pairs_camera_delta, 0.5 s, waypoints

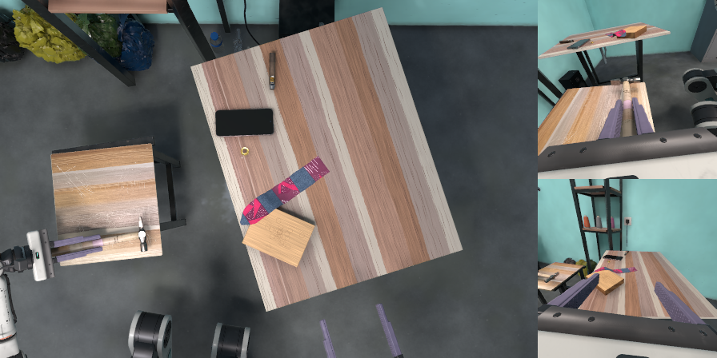R 194 322 1144, -26 -90 34, 97 -24 11, 128. L -478 179 1359, 86 -15 49, 20 98 -5, 23. Camera 1933, -1 -5 -100

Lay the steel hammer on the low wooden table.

R: position x=+0 y=+0 z=+0 | L: position x=+75 y=-48 z=-40 rotation rx=-0.1 ry=-0.1 rz=+0.6 grip=-23
